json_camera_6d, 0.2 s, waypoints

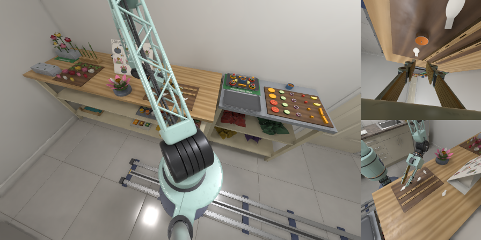R -7 -240 982, 83 30 47, -2 -83 56, 39. Base. Camera 745, 0 -58 -81
{"arm": {"position": [-0.007, -0.240, 0.982], "rotation": [-0.560, 0.475, 0.679, -0.019, -0.826, 0.563], "gripper": 0.039}, "base": [0.000, 0.000, 0.000]}

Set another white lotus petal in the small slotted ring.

{"arm": {"position": [0.007, -0.212, 0.986], "rotation": [-0.523, 0.524, 0.672, -0.046, -0.805, 0.592], "gripper": 0.039}, "base": [0.000, 0.000, 0.000]}
